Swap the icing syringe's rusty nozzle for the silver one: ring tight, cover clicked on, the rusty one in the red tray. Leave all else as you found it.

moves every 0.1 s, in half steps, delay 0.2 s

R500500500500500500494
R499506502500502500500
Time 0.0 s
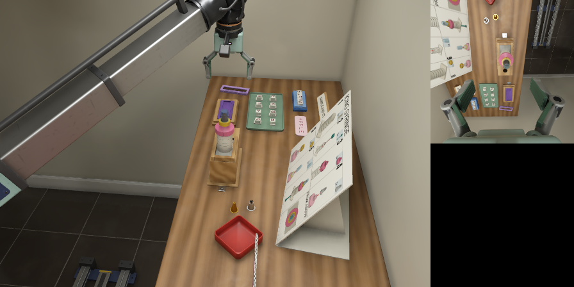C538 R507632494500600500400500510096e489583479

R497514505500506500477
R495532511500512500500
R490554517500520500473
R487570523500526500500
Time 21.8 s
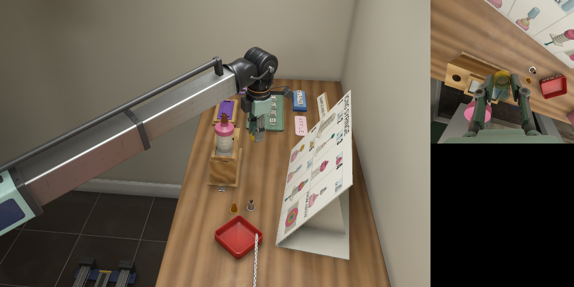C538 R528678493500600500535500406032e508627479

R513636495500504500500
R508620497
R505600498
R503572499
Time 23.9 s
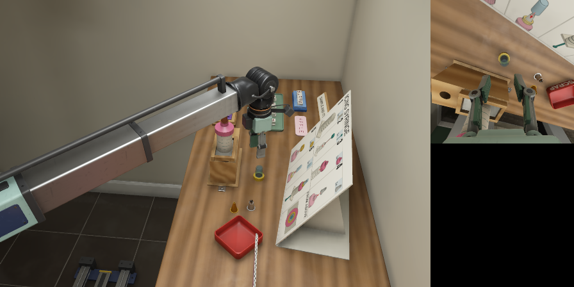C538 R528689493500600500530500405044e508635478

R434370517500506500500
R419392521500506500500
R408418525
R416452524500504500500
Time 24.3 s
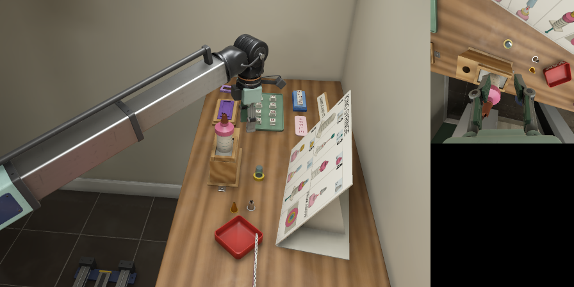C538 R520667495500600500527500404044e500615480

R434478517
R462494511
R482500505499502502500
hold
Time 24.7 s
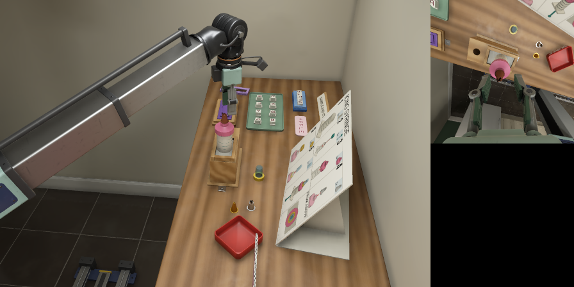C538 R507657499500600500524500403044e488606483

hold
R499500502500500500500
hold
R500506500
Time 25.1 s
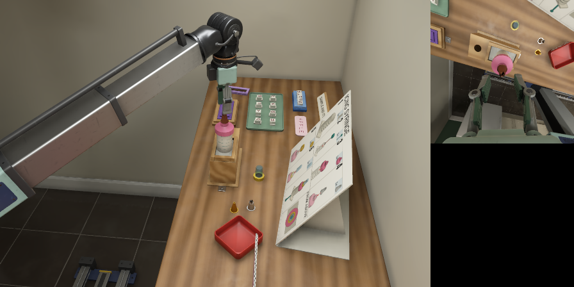C538 R505657500500600500524500403044e486606484

R500516500
R501532498
R501546498
R501550498
R500546500
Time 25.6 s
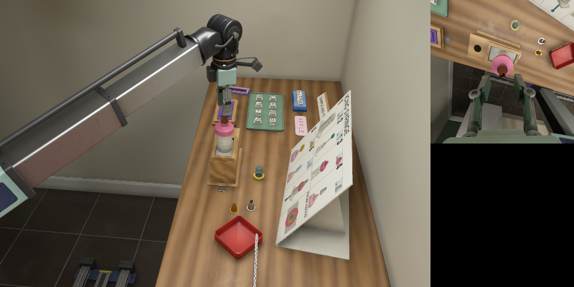C538 R504658500500600500524500403044e486607484

R500532500
R500518500
hold
hold
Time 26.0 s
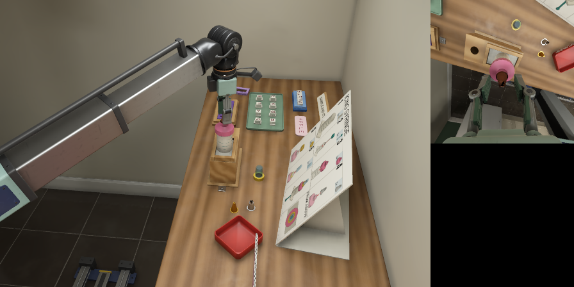C538 R505666499500600500524500403044e486614483

R500500500500500500469
hold
hold
hold
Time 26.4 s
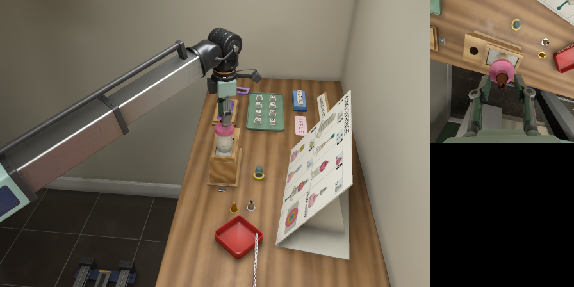C538 R505667499500600500524500403044e486615483

hold
hold
R500500500500500500493
hold
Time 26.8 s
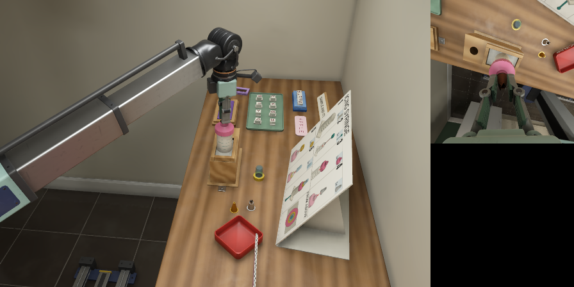C538 R505667499500600500524500403018e486615483

R500500500500500500504
hold
hold
hold
hold
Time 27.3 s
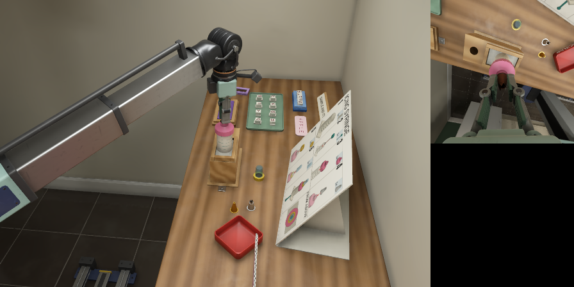C538 R505667499500600500524500403017e486615483

hold
R500486500
R500472496
R503460470500502500500
R508460437500504500500
R512480400500508500500
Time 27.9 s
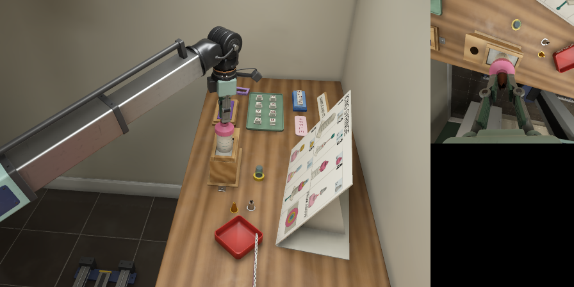C538 R505665499500600500524500403017e486613483

R516506373500508500500
R514534363500510500500
R515554361500510500500
R515572365500510500500
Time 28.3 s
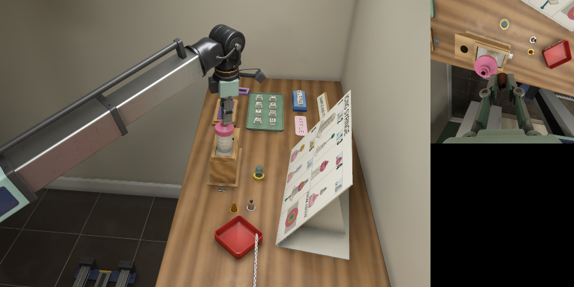C538 R506661487500600500521500402017e487610472

R516584373498508499500
R514590376498508499500
R515594381498508499500
R513596380500508500500
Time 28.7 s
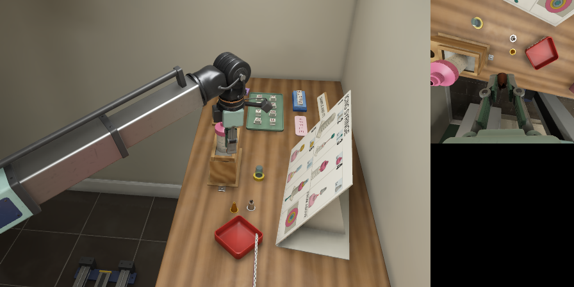C538 R509671465500600501515501401017e488619452

R514596383500508500500
R514594387500508500500
R512586395500508500500
R511568417498506499500
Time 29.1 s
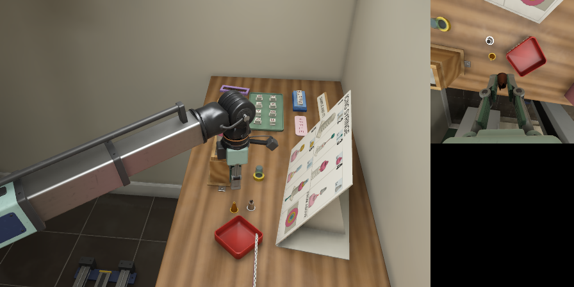C538 R511686446500600500511500401017e489632435

R507550439498506499500
R503528466
hold
R500504496500500500500
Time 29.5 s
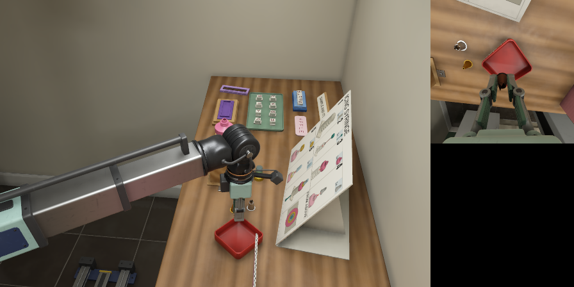C538 R513698432500600500507500400017e490643422

hold
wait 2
R500510500
R500524500
R500548500
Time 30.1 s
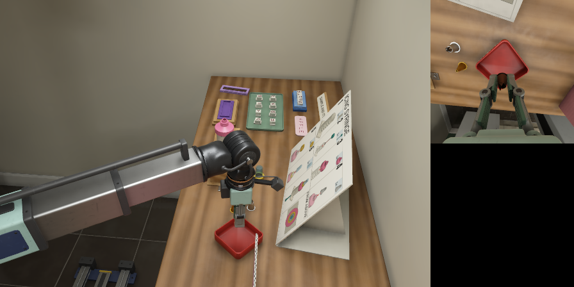C538 R513700430500600500507500400017e490644420

R500566500
R500574500
R500572500
R500556500
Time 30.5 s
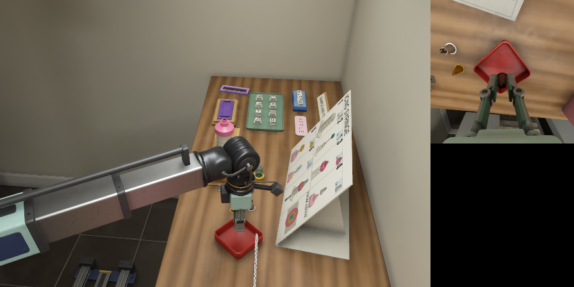C538 R513706430500600500507500400017e490649420

R500540500500500500518
R500522500
hold
hold
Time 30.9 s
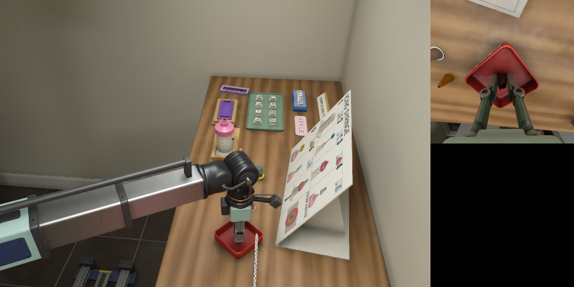C538 R513716430500600500507500400017e490658420

hold
hold
R500490500
R500476500
R499448502500498500500
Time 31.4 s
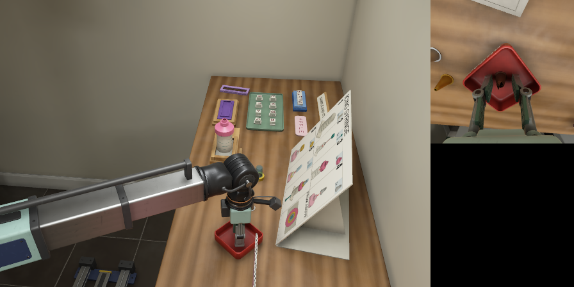C538 R513717430500600500507500400036e490659420

R503426508500496500508
R512424535500494500500
R524440567500494500500
R537466599500492500500
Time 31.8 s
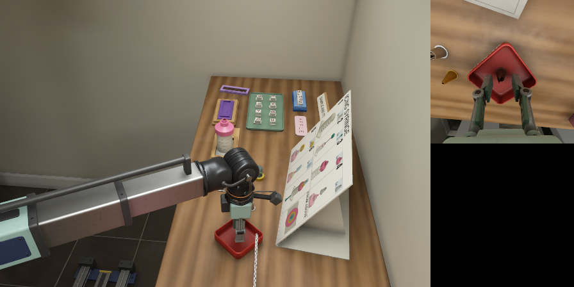C538 R513711430500600500507500400036e490654420

R543488615500492500500
R543502615500492500500
R540508607500492500500
R531508583
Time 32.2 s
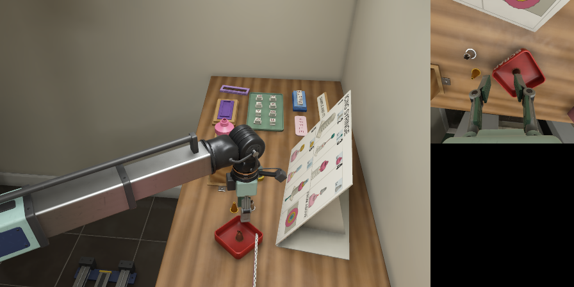C538 R517703442500600500511500401044e495647432

R523506559
R511504532
hold
R502500505
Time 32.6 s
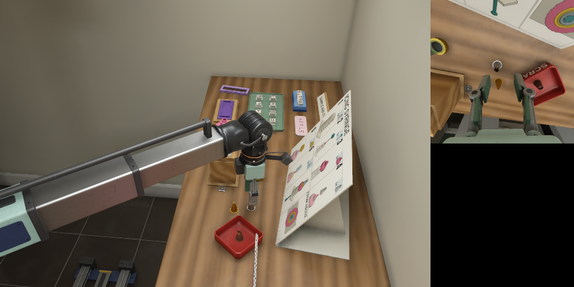C538 R523704457500600499515499401044e501648445

hold
hold
R500500500
R500502500
R498514499
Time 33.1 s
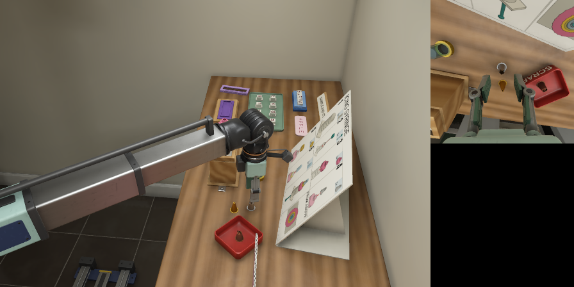C538 R524704459500600500515500401044e502648447

R498530499
R498552499
R499568502
R499566502
R499552502
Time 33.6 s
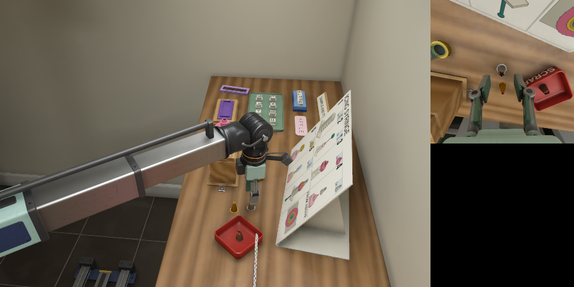C538 R523708459500600500515500401044e502651447

R500530500
hold
hold
R500502500500500500469
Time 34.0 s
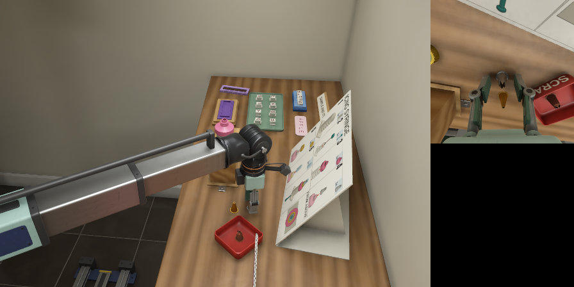C538 R523717459500600500515500401044e501659447

hold
hold
hold
hold
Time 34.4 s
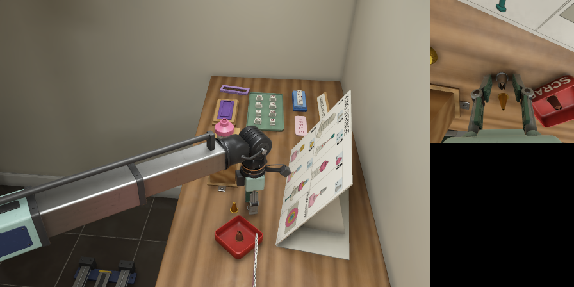C538 R523718459500600500515500401039e501660447

hold
R500500500500500500493
hold
hold
R500500500500500500504
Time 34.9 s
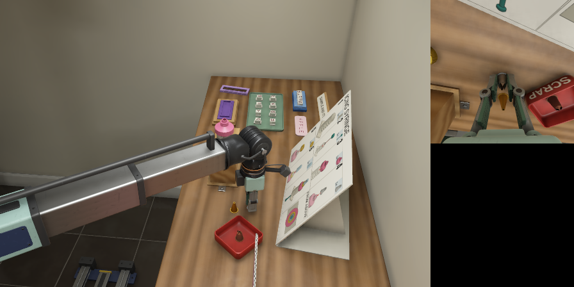C538 R523718459500600500515500401018e501660447

hold
hold
R500488500
R500474500500498500500
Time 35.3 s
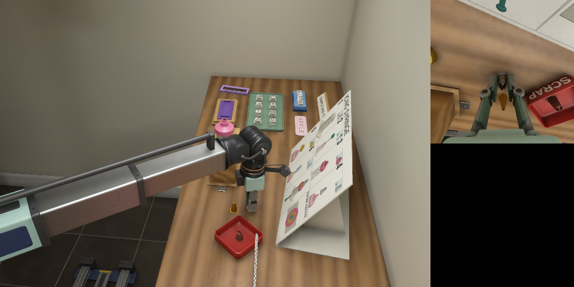C538 R523718459500600500515500401018e501660447

R500444500
R498418504
R492394516500498500500
R485382533500496500500
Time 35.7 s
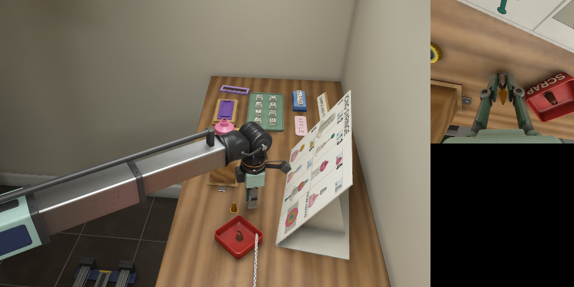C538 R523713459500600500516500401018e501657447

R478376547
R473376556500496500500
R471378561500496500500
R469380565500494500500
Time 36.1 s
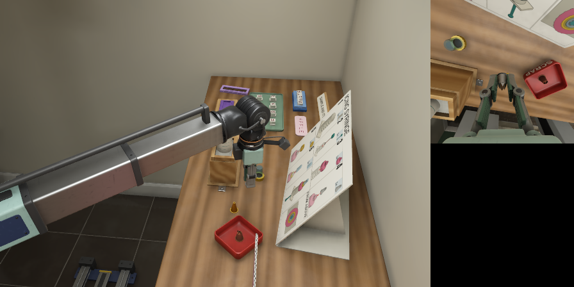C538 R521694464500600500517500401018e500642451

R467386570
R463392578501494503500
R458404589
R454418598502494501500
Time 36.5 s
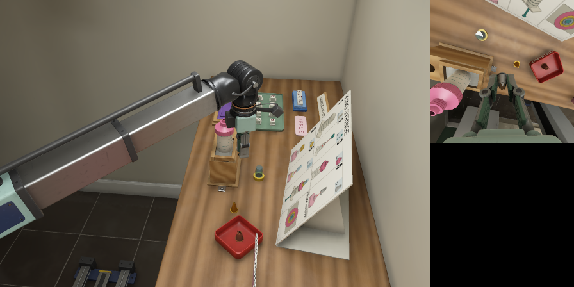C538 R516676475500600500520500402018e496625460

R451440603500496500500
R453460599500496500500
R461478581500496500500
R473490558
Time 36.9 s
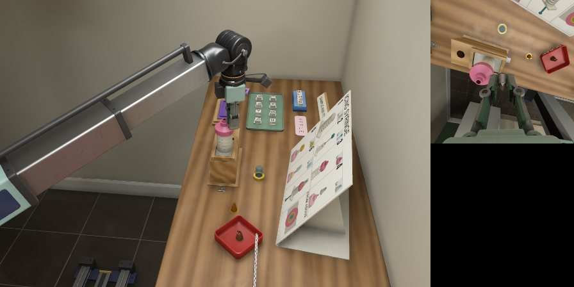C538 R510664488500600500522500403018e490612473

R484496534
hold
hold
hold
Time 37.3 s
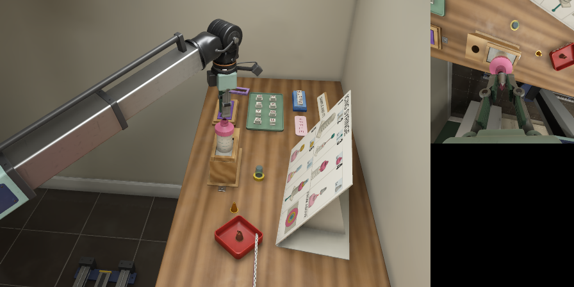C538 R505661499500600500524500403018e486609483

hold
R500508500
R500514500
R500524500
R500530500
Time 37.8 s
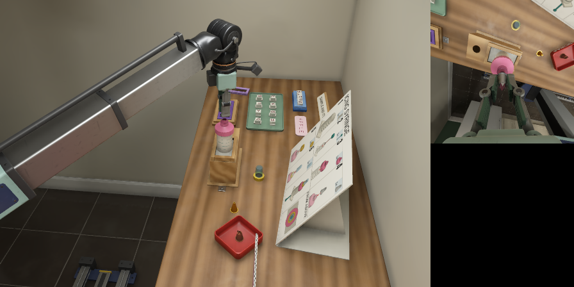C538 R504661500500600500524500403018e486609484

R498528499
R500524500
hold
hold
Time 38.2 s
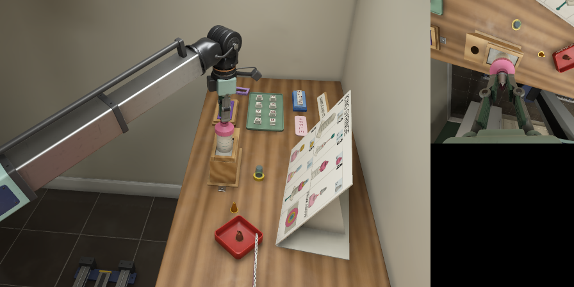C538 R504666499500600500524500403018e486613484

R500502500
hold
hold
R500502500500500500526
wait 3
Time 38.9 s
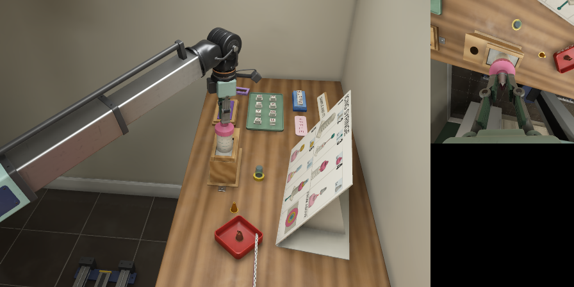C538 R504667500500600500524500403018e486615483

hold
hold
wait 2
R500486500
R500472500
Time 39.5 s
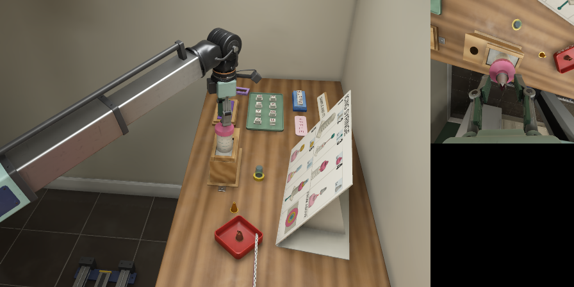C538 R504667499500600500524500403044e486615483

R505442498
R513426495500498500506
R541450488500496500500
R567498481
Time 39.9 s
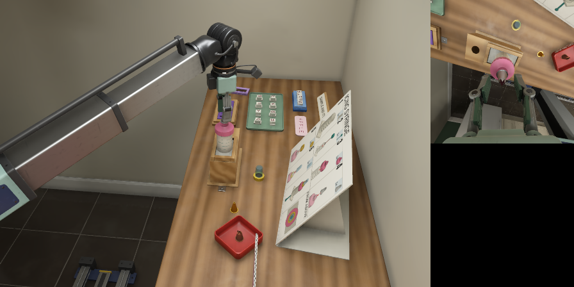C538 R505662499500600500524500403044e486612483

R579556478500494500500
R576596481500494500500
R565618484500494500500
R559626484500494500500
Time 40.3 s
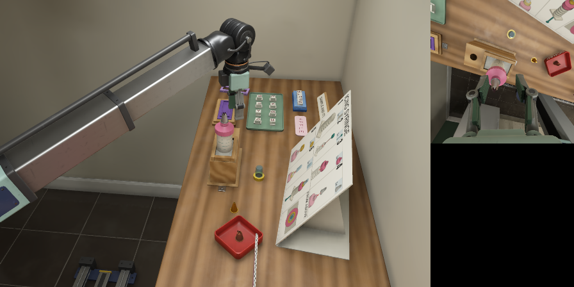C538 R514662497500600500526500404050e494608482

R556630485
R553630485500494500500
R549624486
R546614487500496500500
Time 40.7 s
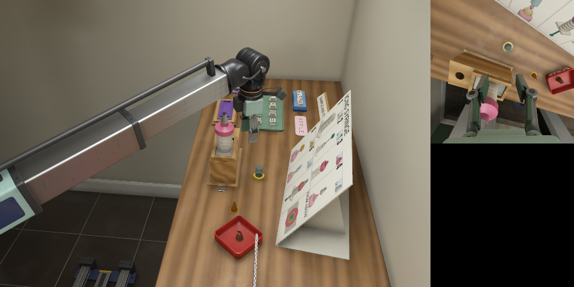C538 R523679495500600500529500404050e503625480

R536588490
R525562494
R513536495500498500500
hold
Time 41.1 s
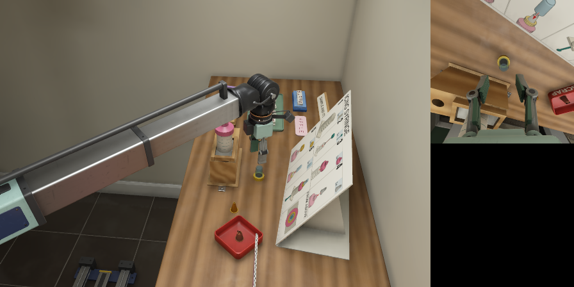C538 R531699492499600500531500405050e510642478

hold
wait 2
R500510500
R500522500
R500544500
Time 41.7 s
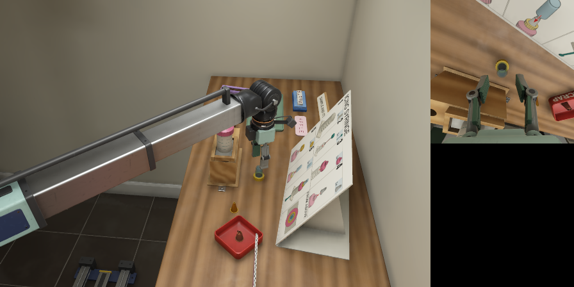C538 R532702492499600500532500405050e512646478

R500562500499500497500
R500572500
R500568500
R500554500500500500500
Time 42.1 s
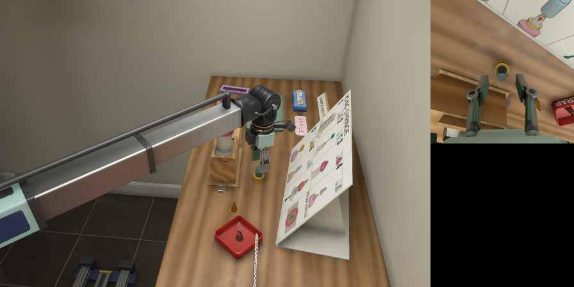C538 R532706492499600500532500405050e512651478

R500540500
hold
hold
R500504500
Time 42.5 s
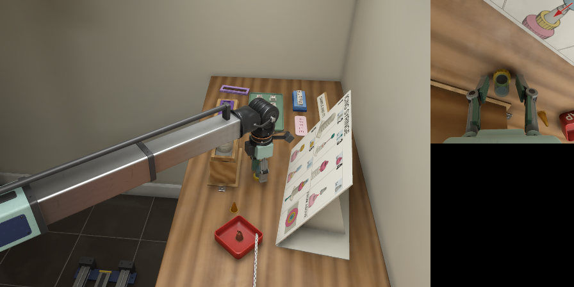C538 R532717492500600500532500405050e511659478

R500502500500500500460
R500502500500500500460
R500500500500500500460
R500500500500500500467
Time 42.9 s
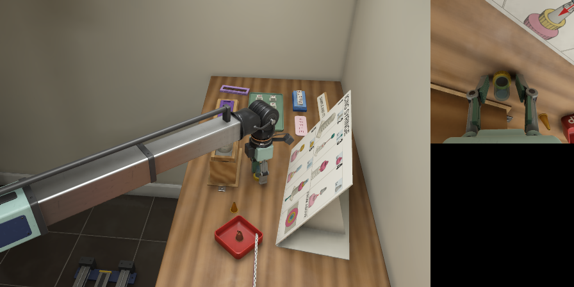C538 R532718492500600500532500405049e511660478

hold
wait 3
R500486500
R500468500
R498436499
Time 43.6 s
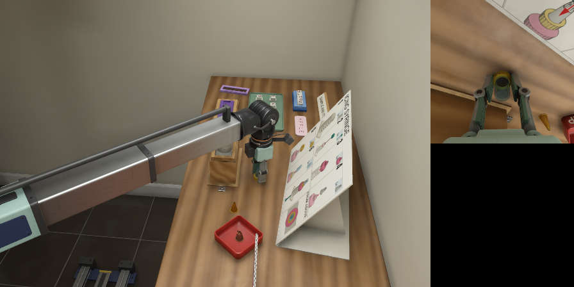C538 R532718492500600500532500405032e511660478

R496406500500498500500
R485380504500496500500
R474364508
R466358511500496500500
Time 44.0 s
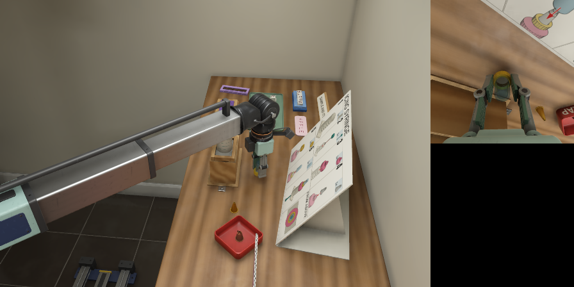C538 R532713492500600500532500405032e511653478

R462356511500496500500
R459356512500494500500
R455356512
R447360515500494500500
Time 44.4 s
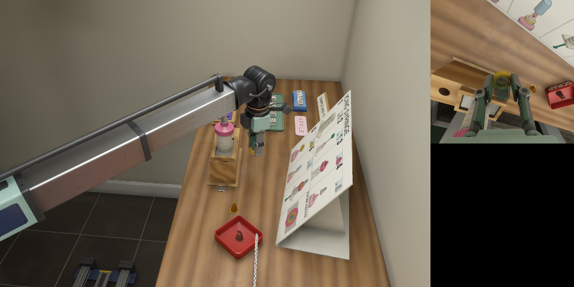C538 R527689493500600500534500406032e507634479

R439368516500494500500
R423390521499494502500
R411416524499494502500
R418452523
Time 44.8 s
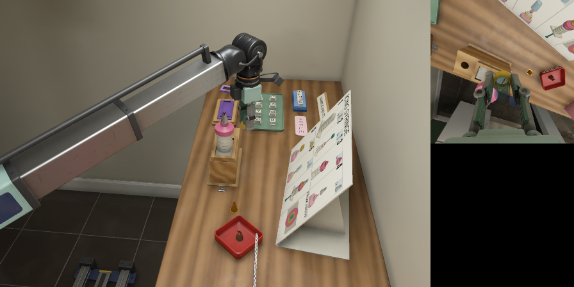C538 R521669495501600500537500407032e499614480

R437480517
R462494511
R482500505
hold
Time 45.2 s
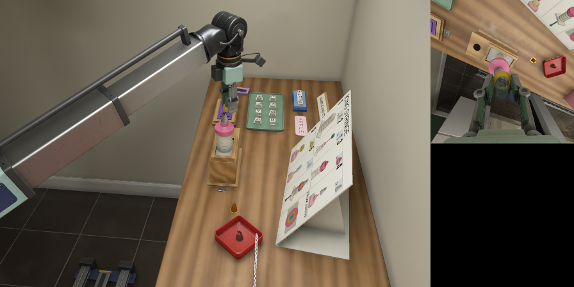C538 R507656499500600500540500408032e488605483

hold
hold
R500510500
R500520500
R500540500
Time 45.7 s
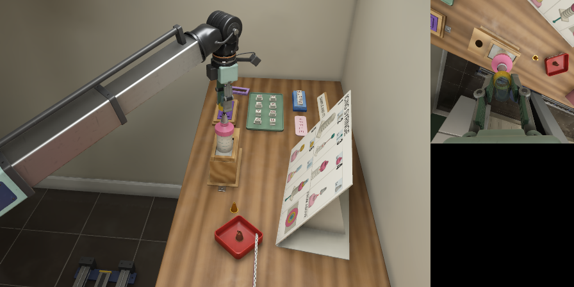C538 R504656499500600500540500408032e486605484

R499552502
R500554500
R500548500
R500538500
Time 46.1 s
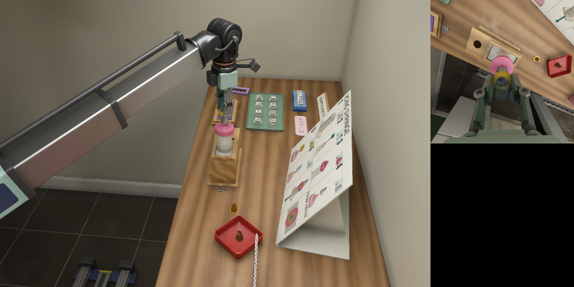C538 R504660499500600500540500408032e486609484

R500528500
hold
hold
R500504500
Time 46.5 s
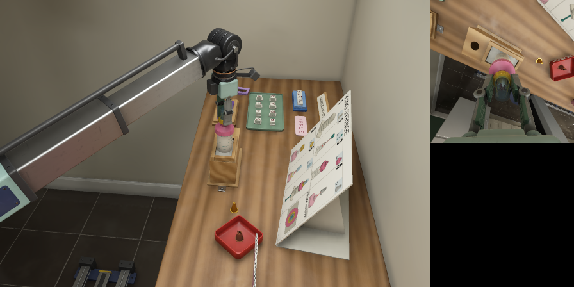C538 R504668499500600500540500408032e486615484

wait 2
R500504500500530500500
R500504500500564500500
R500504500500602500500
R500504500500628500500
